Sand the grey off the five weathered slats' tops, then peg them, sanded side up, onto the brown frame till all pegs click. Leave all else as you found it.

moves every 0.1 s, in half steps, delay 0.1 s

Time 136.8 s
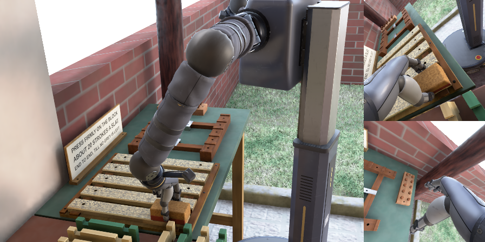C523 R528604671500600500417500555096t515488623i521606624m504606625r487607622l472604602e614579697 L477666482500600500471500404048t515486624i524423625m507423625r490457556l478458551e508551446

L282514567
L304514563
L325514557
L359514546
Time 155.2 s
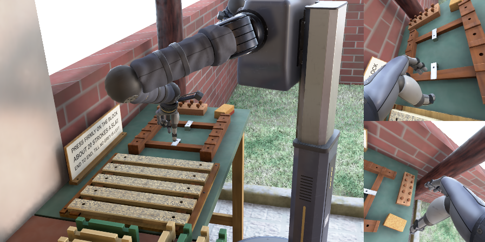C523 R526605672500600500417500555096t515488623i521606624m504606625r487607622l472604602e615580697 L482658584500600500512500401060t515491624i523415625m506415625r490460566l478461559e459577491

L477500438498532499500e513446464
L476502439500532500500e517458462
L479504445500528500500e512462474
L481504452500524500500e508468485
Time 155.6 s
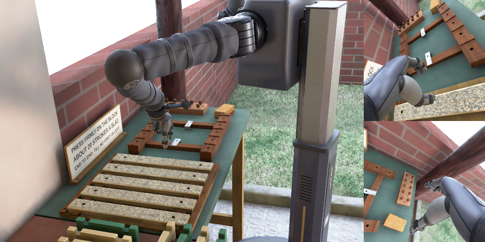C523 R526605672500600500417500555096t515488623i521606624m504606625r487607622l472604602e615580697 L476658570500600500487500401060t515491624i523415625m506415625r490460566l478461559e462566482

L483508461500520500500e509482484
L486516467500514500500e514506481
L494522476500510500500e510514485
L498524487e503518500
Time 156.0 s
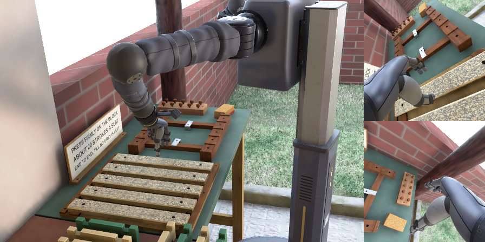C523 R526605672500600500417500555096t515488623i521606624m504606625r487607622l472604602e615580697 L472661561500600501473500404060t515491624i523415625m506415625r490460566l478461559e464562477

L500518497e499514504
hold
L500502500
L500500500
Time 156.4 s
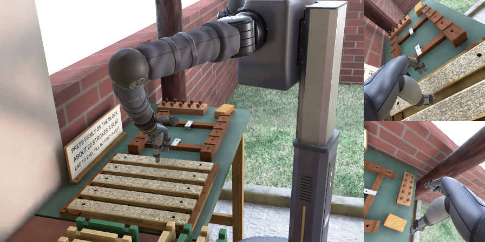C523 R526605672500600500417500555096t515488623i521606624m504606625r487607622l472604602e615579697 L472664560500600500471500404060t515491624i523415625m506415625r490460566l478461559e465565477

hold
hold
Ri501500500r500492501l500499501
Ri502500500m501500500r500462496l502480507
Rm502500500r502437471l505448498
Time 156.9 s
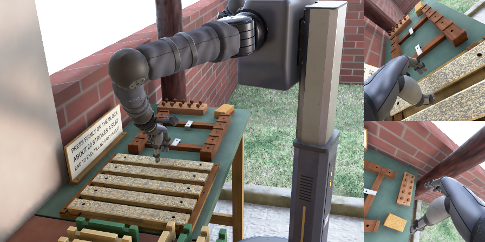C523 R526605672500600500417500555096t515488623i521606624m504606625r487605622l472604602e615579697 L472664560500600500471500404060t515491624i523415625m506415625r490460566l478461559e465565477

Ri502500500m502500500r502445450l507437471
Rr502472451l505457452
Rr501495472
Rl500500481
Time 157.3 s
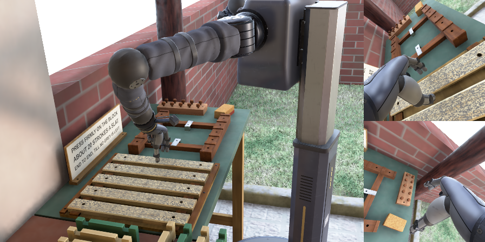C523 R526605672500600500417500555096t515488623i524605624m506606625r490540577l479538579e615579697 L472664560500600500471500404060t515491624i523415625m506415625r490460566l478461559e465565477

Rr500501497
R493506505500498500500t500508501i500489501m500492500r500500498 L500506500
R479518511500496500500t500512501i500485501m500488500 L500518500e498514506
R467530516500496500500t500512501i500487500m500488500 L499528502e499524504
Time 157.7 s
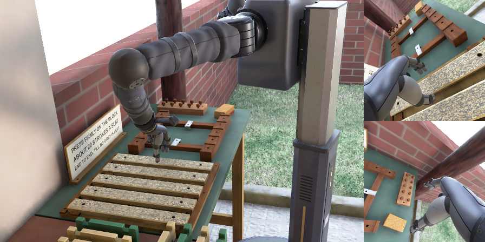C523 R526605672500600500416500555096t515489623i524603625m506605625r490541567l478539560e615580697 L472665560500600500471500404060t515491624i523415625m506415625r490460566l478461559e464565477

R459538523500494500500t500512500i500489500m500488500 L499530502e499524504
R455542524500494500500t500513500i500488500m500488500 L500524500t500494500i500505500m500505500e502520501
R455544524500494500500t500513500i500487500m500488500 L500516500500500500500e503516500
R454544526502492501500t500512500i500488500m500488500 L500510500i500505500m500505500
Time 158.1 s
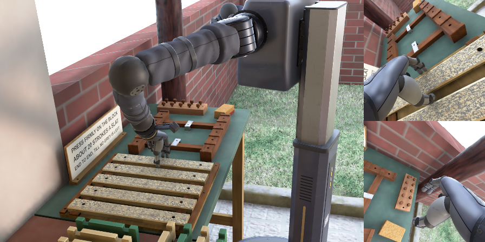C523 R517613677501600500414501551066t515505624i524585625m506588625r490540566l478538560e610586696 L472671560500600500471500404059t515490624i523416625m506416625r490460566l478461559e464570478

R454544526502492501500t500511500i500488500m500488500 Lt500496500i500505500m500505500
R454544526500494500500t500510500i500489500m500488500 Lt500496500i500505500m500505500
R454544526500494500500t500509500i500495500m500489500 Lt500501500i500505500m500505500
R454544526500492503500t500508500i500496500m500495500 Lt500496500i500502500m500502500
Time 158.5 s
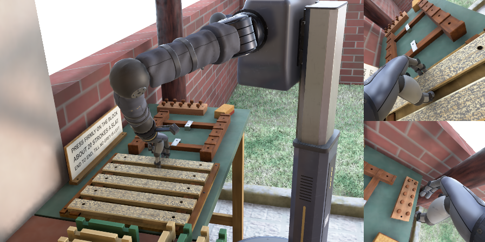C523 R507623682501600500411501546037t515519624i524570626m506574625r490540566l478538560e604592695 L472672560500600500471500404048t515485624i523422625m506422625r490460566l478461559e464571479

R454542526500492503500t500503500m500496500 Lt501486498i500505499m500505498r500500497l501499498
R454542526502492501500t500503500 L501498498t501477496i499509498m500509497l501499497
R452542524502492501500t500504499i499497499m500496499r500500499l501501499 L501492498t502476495i499510498m500510497
R452544524500492500500t500502500i499500500m500499500r501500500 L500476500t502476495i499512498m500512497r500500497l501500498
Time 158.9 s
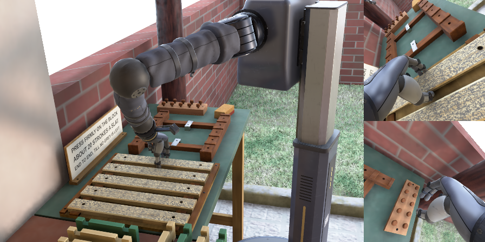C523 R496633688500600500409500541025t515526624i524566626m506567625r490540566l478538560e597597693 L472672560500600500471500404045t515483624i524423625m506423625r490460564l479461557e464571479

R454544526500492500500i500501500r501500500 L500454503l500500498
R455542527502494501500i501501500r500500501 L509448526r500500497l500500498
R456542526502494501500r499500500 L521460564r500500497l500500498
R454544526500494503500 L526476592
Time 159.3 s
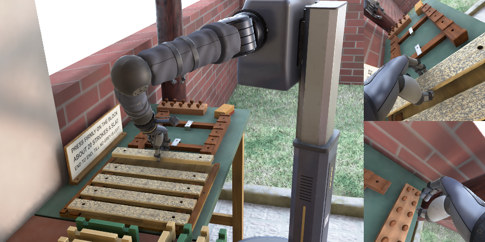C523 R486643694501600500406501535023t515528624i524566625m506566625r491540566l479539559e588601691 L473664562500600500471500404045t515483624i524424625m507423625r491460561l479460555e466568476

R452544527500494503500 L527492600r500499497l500499498
R456542526500494500500 L524502588
R464538519500496500500 L520508562
R475532510502498501500 L514508536r499499498l500499499
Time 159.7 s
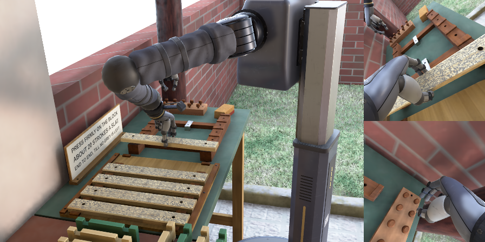C523 R475653700500600499405501530023t515528624i524566625m506566625r490540566l479539559e579604688 L478662582500600500470500404045t515483624i524424625m507423625r491459558l479460553e457573492

R488526505
R495520503
hold
Lr500499499l500499499
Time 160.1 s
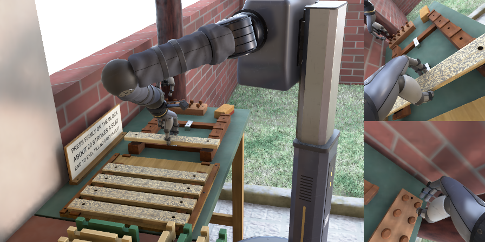C523 R472659702500600500404500529023t515528624i524566625m506566625r490540566l479539559e574606685 L480663587500600500471500404045t515483624i524424625m507423625r490458556l478459552e456576497

hold
hold
hold
R502510501 L502506501500498500500
R503520503 L502512501
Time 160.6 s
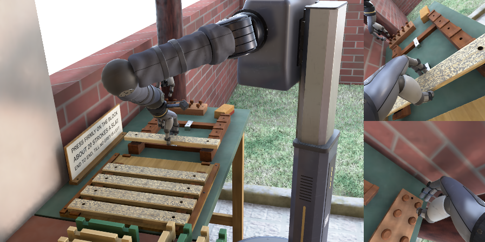C523 R471659702500600500404500530023t515528624i524566625m506566625r490540566l479539559e574606685 L480663587500600500471500404045t515483624i524424625m507423625r490457556l478458551e456576497

R503524500 L500512500
R503524500t500504500i500497500m500496500 L500510500
R500520500t500505500i500496500m500495500 L500508500
R500514500t500505500m500495500 L500504500t502482497i499509499m499509498
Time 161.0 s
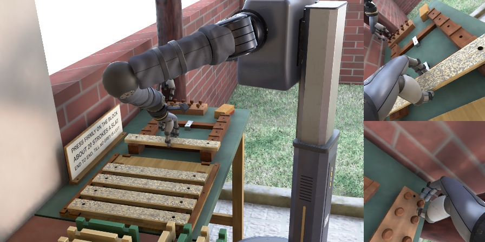C523 R472664702500600500404500530022t515528624i524565625m506565625r490540566l479539559e574607684 L480666587500600500471500404045t515483624i524424625m507423625r490457556l478458551e456578497

Rt500505500i500496500m500495500 Lt501494500i500503500m500503500
Rt500505500i500496500m500495500 L500498500t500501500i500499500m500499500
Rt500499500m500499500 Lt500502500i500498500m500498500
Rt500505498i499499499m500497498 L500496500t500503500i500497500m500497500
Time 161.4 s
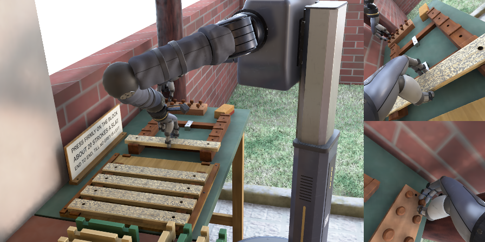C523 R472666702500600500404500530012t515533625i524561625m506560626r490540566l479539559e574608684 L480666587500600500471500404047t515485625i524423625m507423626r490457556l478458551e456578498

R500494500t501515495i498496498m500494496r500500497l500500498 L500490500t500503500i500496500m500496500
R500486500t502522492i498493497m500491495 L500482500i500497500m500497500
R500464500t502520493i499491497m500491496r500500497l501500497e504482514 L501474498t500502500r500500503l501502503
R501444496r500500497 L501466496t500504500i500497500m500497500r500501503l500501503
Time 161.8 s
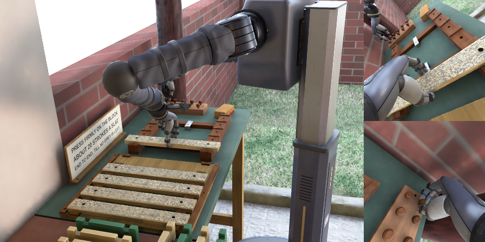C523 R472665702500600500404500530010t515535624i523561625m506559625r490540564l479540558e574607684 L480664587500600500472500404054t515488624i524419625m507419625r490457556l478458551e456577497

R508432478l501501498 L495462482i500497500m500497500r500502507l500501503
R515434455i498491497r500500497l500500498 L489462464r500501504l501502505
R525458429500498500500t502519493i497490497m499490496r500500497l500500498 L482476436t500501500r500501503l501502505
R532486409498494499500t502521492l500500498 L474492414r500500502
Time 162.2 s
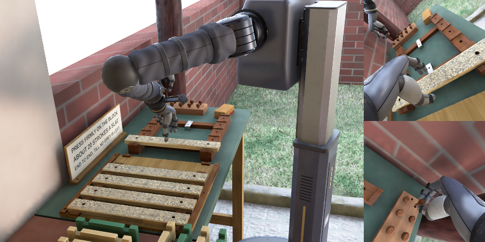C523 R473651697500600500404499530009t515535624i525560625m507559625r490540561l479540555e577603688 L479656583500600500472500404060t515491624i524416625m507416625r490459562l478460555e457571491

R533498401498488499500r500501497l500501498 L472500404r500500502
R533500401500484500500l500501498 L471502403r500500502l500500502
R533500404500480500500 L470504404r500500502
R533500404498476499500 L473506407r500500502
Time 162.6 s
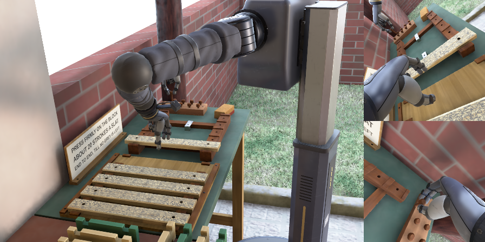C523 R480649676499600500402499522009t515536624i523561625m506558625r490540558l478541553e583606687 L473655563500600501472501404061t515491624i524416625m507415625r490459564l479461559e469566472

R532498403498474499500i498489496m500490495r500501499l500501499 L475516417
R533500401498474499500t501517494i499491497m500492496e504508495 L477530429
R532500403500474500500t500514495i499492497m500493497l500501499e500508494 L487540457498502499500
R532500403500472500500t501515495r500501499 L495540485
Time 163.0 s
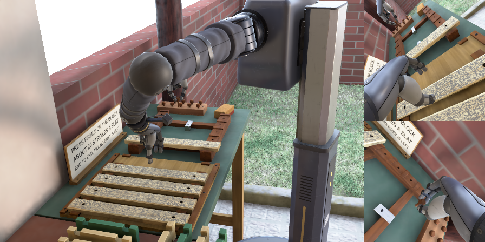C523 R488649654500600500400500503009t515535624i523561625m506558625r490541557l478542551e586609685 L467659544500600501472501404061t515491624i524416625m507415625r490459566l478461560e479564462

R532500403498472499500t501516494m499492496 L497526500499502502500
R533500404498472499500r500502499
R533498401500472500500
R533498401500472500500t500514495m500494497
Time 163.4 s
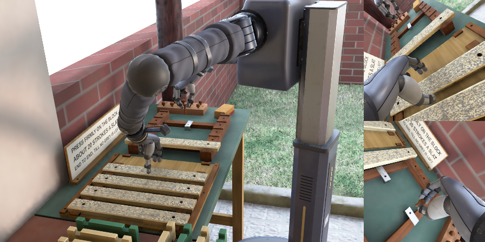C523 R495649633500600500402500482009t515535624i524560625m505558625r490542556l478542551e585612683 L466664542500600500471500404061t515491624i524416625m507415625r490459566l478461560e477566463

R533498401498474499500
R533500404498474499500 L500500500
R533500404500474500500
R532498403500476500500
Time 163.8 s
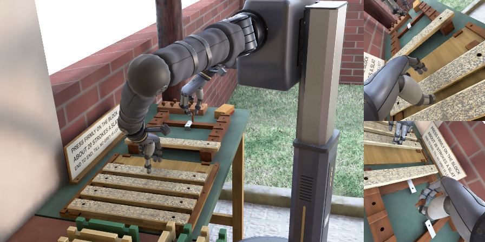C523 R503649611500600500408500462009t515535624i524560625m505558625r490543556l478542551e579618677 L466664542500600500471500404061t515491624i524416625m507415625r490459566l478461560e477566463

R533498401500478500500e459524459
R533498404500480500500
R530500412500486500500
R526504425498492499500
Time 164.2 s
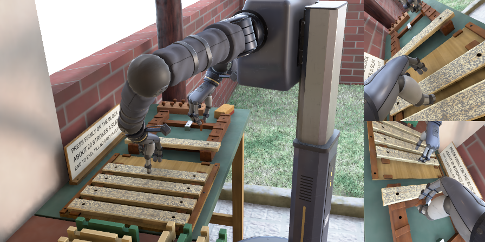C523 R510648589500600501416500446009t515535624i524560625m505558625r490543556l478542551e571623667 L466664542500600500471500404061t515491624i524416625m507415625r490459566l478461560e477566463

R517512451
R508518475
R505512491
hold
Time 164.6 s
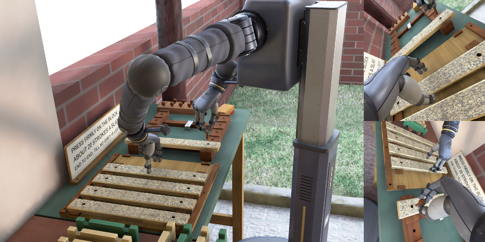C523 R514651577500600500418500443009t515535624i524560625m505558625r490543556l478542551e568628659 L466664542500600500471500404061t515491624i524416625m507415625r490459566l478461560e477566463

hold
hold
R502508501
R503516500
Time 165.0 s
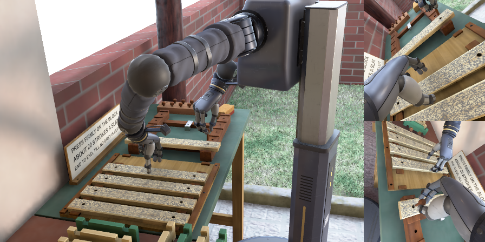C523 R514651577500600500418500443009t515535624i524560625m505558625r490543556l478542551e569628659 L466664542500600500471500404061t515491624i524416625m507415625r490459566l478461560e477566463

R503516500
R502512501
R500512500
R500512500
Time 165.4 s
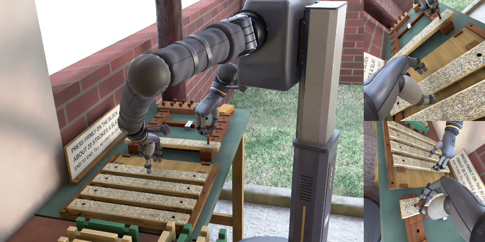C523 R514655577500600500418500443009t515535624i524560625m505558625r490543556l478542551e571629659 L466664542500600500471500404061t515491624i524416625m507415625r490459566l478461560e477566463

R500514500
R500516500
R500520500
R502522501
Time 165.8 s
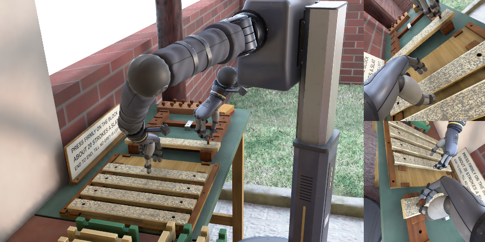C523 R514658577500600500418500443009t515535624i524560625m505558625r490543556l478542551e572629659 L466664542500600500471500404061t515491624i524416625m507415625r490459566l478461560e477566463

R503516503i498491497
Rt500517494i498490497m500492497
R502504501t501519493i498489496
Rt501520492m500491497
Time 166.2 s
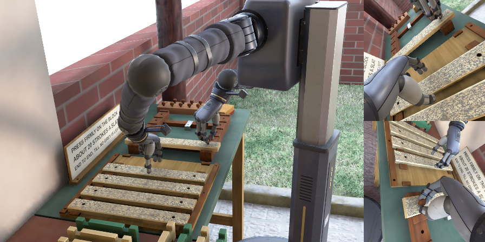C523 R515660577500600500418500443009t515535624i524560625m505558625r490543556l478542551e574630659 L466664542500600500471500404061t515491624i524416625m507415625r490459566l478461560e477566463

Rt501515494i499492497m500493497
R499502502t500505498i499497499m500498499
Rt500499500i500501500m500501500
Rt500498500i500503500m500502500
R499500502t500497500i500504500m500504500
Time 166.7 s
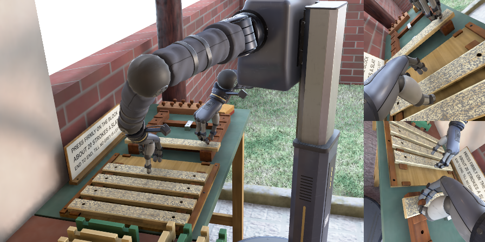C523 R514660577500600500418500443011t515534624i524561625m505559625r490543556l478542551e573630659 L466664542500600500471500404061t515491624i524416625m507415625r490459566l478461560e477566463

R499490502t500496500i500504500m500505500
R500478500
R500470500t500497500i500501500m500503500r500499502l500500502
R498470499m501502500r500498506l501498505
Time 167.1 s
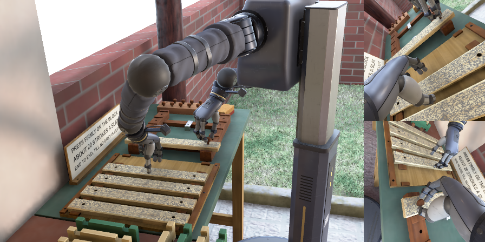C523 R514658577500600500418500443019t515530624i524565625m505564625r490543556l478542551e572629659 L466664542500600500471500404061t515491624i524416625m507415625r490459566l478461560e477566463

R485480487t500498500r500498504l501497505
R473492479r500498507l501498505
R478502486l500500503
R491508495r500499505l500500503
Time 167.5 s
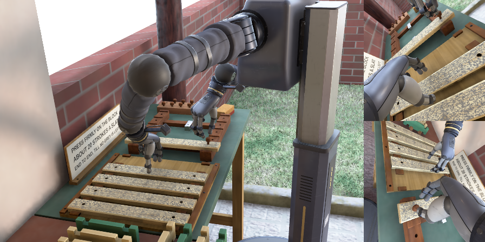C523 R511654575500600500418500443022t514528624i524565625m506566625r490541561l479539556e567629656 L466664542500600500471500404061t515491624i524416625m507415625r490459566l478461560e477566463

R500516500
R504526501
R504532501e513502506
R502540501t501499501
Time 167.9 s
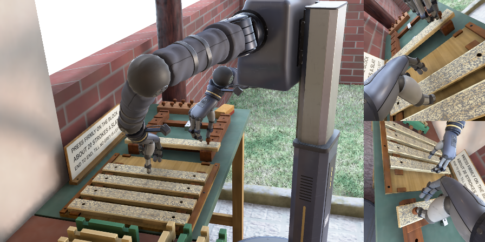C523 R510656574500600500418500443022t514528624i524565625m506566625r490540566l478539559e568630656 L467664542500600500471500404061t515491624i524416625m507415625r490459566l478461560e477566463

R500540503
R503540503t503499501
R505542504t504499502
hold
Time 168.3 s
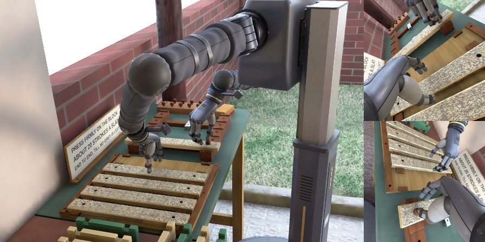C523 R510659574500600499418499443022t512528623i524565625m506566625r490540566l478539559e569630656 L467664542500600500471500404061t515491624i524416625m507415625r490459566l478461560e477565463

Rt506498503
Rt507497503
R500538506
R502514504t508496502 L497500500
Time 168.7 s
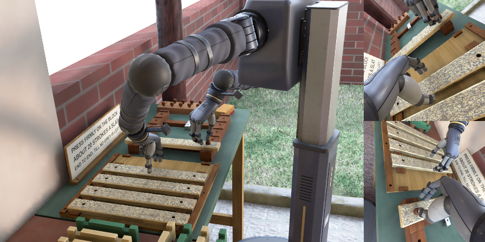C523 R510659574500600500418500443021t512529624i524565625m506566625r490540566l478539559e568630656 L467664542500600500471500404061t515491624i524416625m507415625r490459566l478461560e477566463

R501488508t508496502
R492478527497508503500
R482476554499516504500t500499500
R475488577499518502500t496501499
